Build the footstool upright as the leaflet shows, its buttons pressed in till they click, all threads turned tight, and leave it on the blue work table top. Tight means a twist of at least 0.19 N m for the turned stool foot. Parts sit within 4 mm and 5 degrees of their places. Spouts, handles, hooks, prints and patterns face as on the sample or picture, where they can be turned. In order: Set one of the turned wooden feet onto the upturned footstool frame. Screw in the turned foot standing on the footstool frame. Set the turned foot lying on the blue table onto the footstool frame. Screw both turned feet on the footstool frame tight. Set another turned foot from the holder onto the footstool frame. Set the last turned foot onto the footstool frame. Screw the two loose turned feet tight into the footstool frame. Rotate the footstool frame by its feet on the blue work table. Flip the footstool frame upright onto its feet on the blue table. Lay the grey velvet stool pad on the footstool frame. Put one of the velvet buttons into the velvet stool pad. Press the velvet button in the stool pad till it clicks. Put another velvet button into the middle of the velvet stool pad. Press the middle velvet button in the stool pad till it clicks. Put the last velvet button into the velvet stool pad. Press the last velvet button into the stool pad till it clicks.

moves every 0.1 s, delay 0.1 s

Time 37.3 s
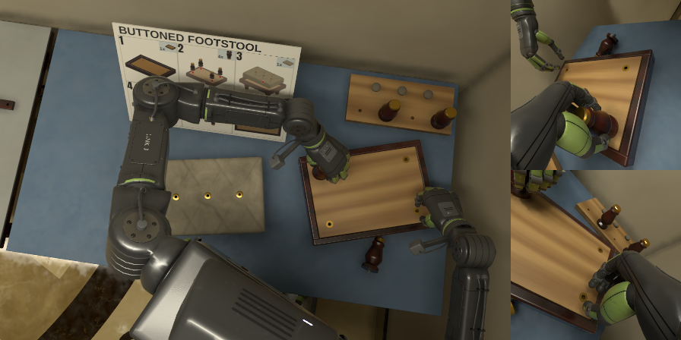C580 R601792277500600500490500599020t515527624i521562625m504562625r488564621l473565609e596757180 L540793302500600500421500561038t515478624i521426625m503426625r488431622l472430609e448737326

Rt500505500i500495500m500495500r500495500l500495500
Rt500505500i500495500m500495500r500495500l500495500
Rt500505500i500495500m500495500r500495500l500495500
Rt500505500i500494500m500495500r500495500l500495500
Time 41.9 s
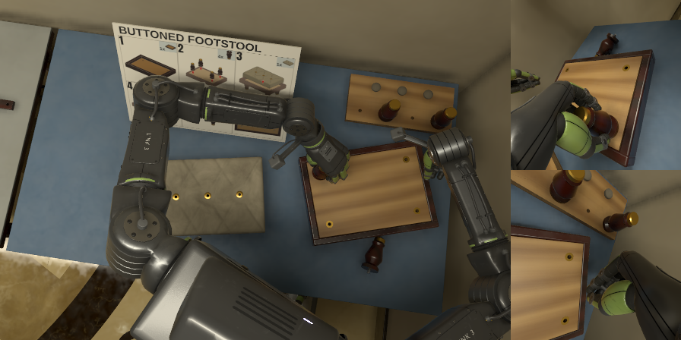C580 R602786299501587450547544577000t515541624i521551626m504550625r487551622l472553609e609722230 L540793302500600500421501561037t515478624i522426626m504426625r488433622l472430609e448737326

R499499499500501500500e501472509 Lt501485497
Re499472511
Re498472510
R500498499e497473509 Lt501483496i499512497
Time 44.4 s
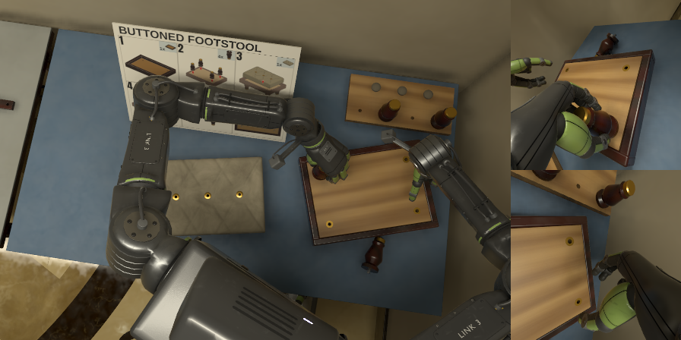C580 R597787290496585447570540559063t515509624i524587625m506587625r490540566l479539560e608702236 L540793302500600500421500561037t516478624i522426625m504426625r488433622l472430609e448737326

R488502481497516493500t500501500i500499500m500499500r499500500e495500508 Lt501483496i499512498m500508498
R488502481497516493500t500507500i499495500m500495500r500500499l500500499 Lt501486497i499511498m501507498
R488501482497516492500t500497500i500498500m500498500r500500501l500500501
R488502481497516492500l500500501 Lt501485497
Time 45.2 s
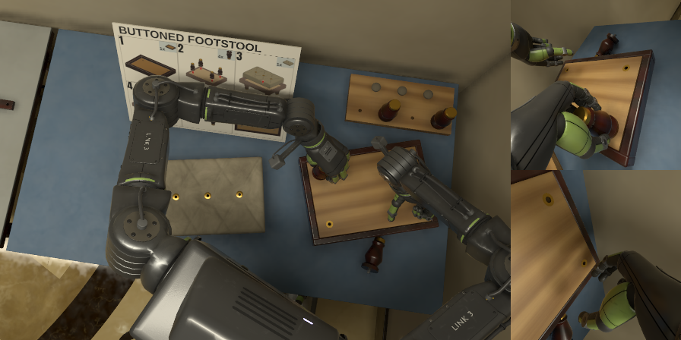C580 R587789274487582444595525516059t515510625i524584625m506584625r490540566l478539560e606705240 L540793302500600500421501561037t515478624i521426625m504426625r488433622l472430609e448737326

R488502481497516493500
R488502481497516493500e496505505 Lt502479495
R488501481497515493500
R489501481497515492500
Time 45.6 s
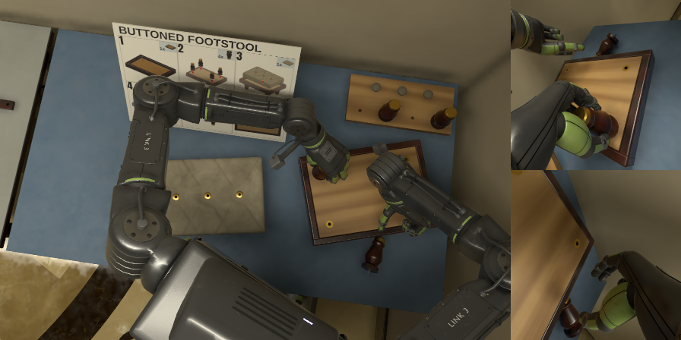C580 R582790266482581444598516491059t515510625i524584625m506584625r490540566l478539560e604707241 L540793302500600500421500561037t515478624i521426626m504426625r488433622l472430609e448737326

R488501481497516493500
R488501481497516493500e497501504
R490501483498514494500e496496506
R492500487498511495500
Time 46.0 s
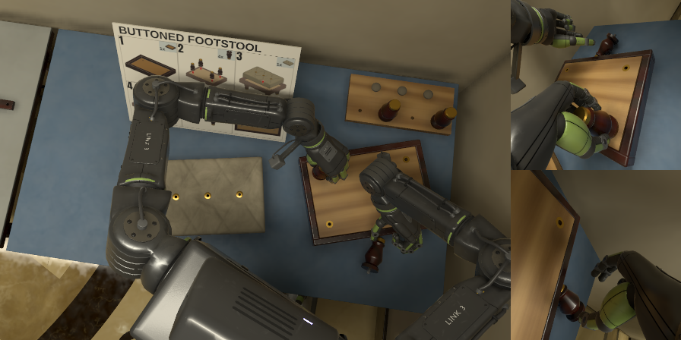C580 R577791258478581446595504468060t515510625i524584625m506584625r490540566l478539560e604709242 L540793302500600500421500561037t515478624i521426626m504426625r488433622l472430609e448737326

R495500491499508497500
R497500495
hold
Lt501484496i499513497m501507498
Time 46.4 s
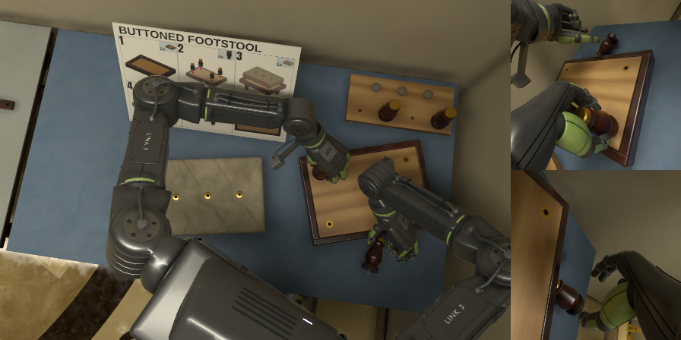C580 R575791255476581447591501460060t515510625i524584625m506584625r490540566l478539560e603709242 L540793302500600500421500561037t515478624i521426626m504426625r488433622l472430609e448737326

Lt501486497i499511498
R499502499500500499500t500501500i500499500m500499500
R497510497502501498500t500507500i500497500m500497500r500500499l500500499 Lt501483496i499513497
R494517496503501498500t500502500i500499500m500499500r500501500 Lt502480495i499514497m500508498
R494518495503501498500i500499500m500499500 Lt502479495i499515497
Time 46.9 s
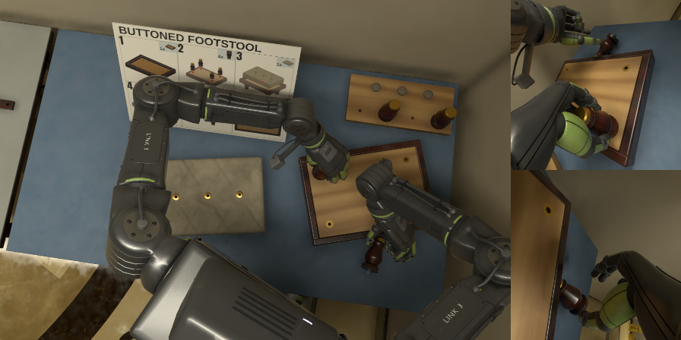C580 R575795255477582448591500459055t515513625i524582625m506583625r490540566l478539560e603710243 L540793302500600500421501561037t515478624i521426625m504426625r488433622l472430609e448737326

R495516495503501498500l501500500
R496513495
R496511495t500499500r500499500
R497510495
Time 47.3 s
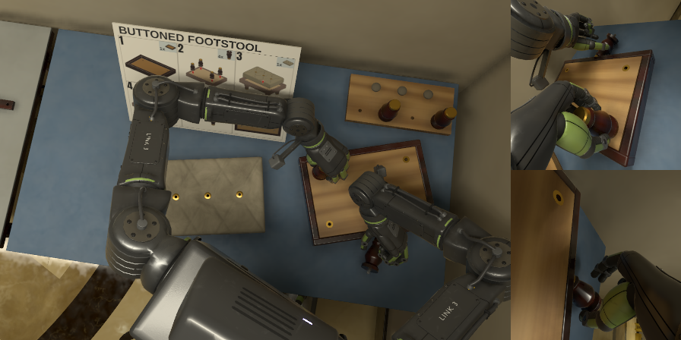C580 R573801253478584451591499458056t515512625i524582625m506582625r490541566l479539559e602715243 L540793302500600500421500561037t515478624i521426626m504426625r488433622l472430609e448737326

R497510494 Lt501483496i499513497
R497510494 Lt501484496i499512497m501507498
R497509495 Lt501482496i500513497m501508498
Lt502479495i500515497
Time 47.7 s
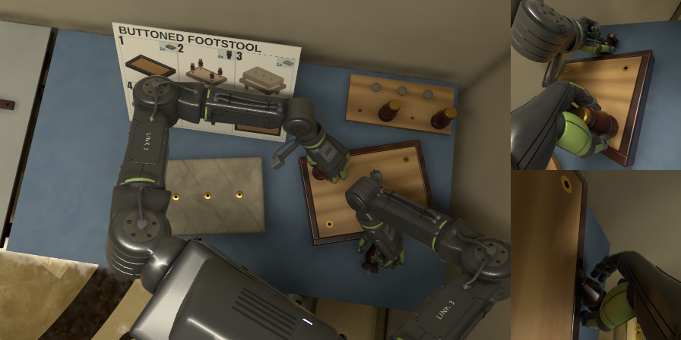C580 R572806251478584451591499458056t515512625i524582625m506582625r490540566l479539559e601719243 L540793302500600500421500561037t515478624i521426625m504426625r488433622l472430609e448737326

hold
Rt500502500i500498500m500498500
Rt500505500i500495500m500495500 Lm500509498
Ri500495500
Rt500504500i500495500m500495500 Lt501482496i499513497m500508498
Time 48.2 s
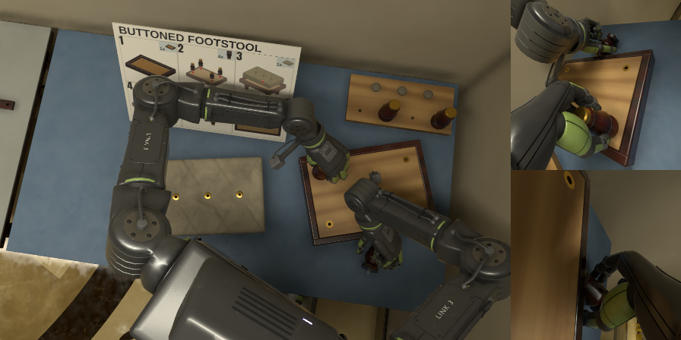C580 R571807251478584451591499458052t515513625i524580625m506581625r490540566l479539559e601719243 L540793302500600500421500561037t516478624i522426625m504426625r488433622l472430609e448737326

Rt500504500i500495500m500495500 Lt501479495i499515497
Rt500504500i500495500m500495500 Lm500509498
Rt500504500i500495500m500495500
Rt500499500i500499500m500495500
